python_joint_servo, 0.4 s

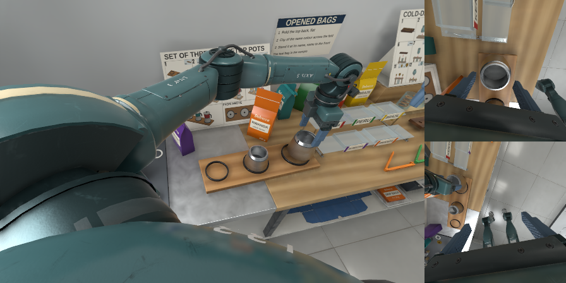R joints 120 17 -98 77 -62 98 -121, 477 -54 376, 0 0 -100, 0 -100 0, 110. L joints 84 17 -89 52 -95 85 -5, 609 141 119, 2 0 -100, -65 -76 -1, 81. Torso joints 390. Base. Head 45 47. Camera 85 56 537, 48 48 -73, 71 -71 0
right.servo_j([2.102, 0.296, -1.717, 1.339, -1.080, 1.703, -2.103])
right.gripper.move(0.110)
left.servo_j([1.458, 0.293, -1.549, 0.909, -1.655, 1.480, -0.090])
left.gripper.move(0.081)
torso.move(0.390)
base.move(0.000, 0.000, 0.000)
head.move(0.786, 0.819)

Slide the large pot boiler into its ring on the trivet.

left.servo_j([1.428, 0.283, -1.557, 0.885, -1.666, 1.447, -0.102])
